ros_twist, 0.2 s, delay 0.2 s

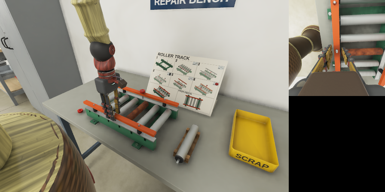R 401 198 109, 0 0 -100, 97 24 0, 36. Camera 174 -271 498, 56 64 -52, 74 -67 -3

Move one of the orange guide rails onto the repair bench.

twist: {linear: {x: 0.000, y: 0.000, z: 0.000}, angular: {x: 0.00, y: 0.00, z: 0.00}}
gripper: {position: 0.016}
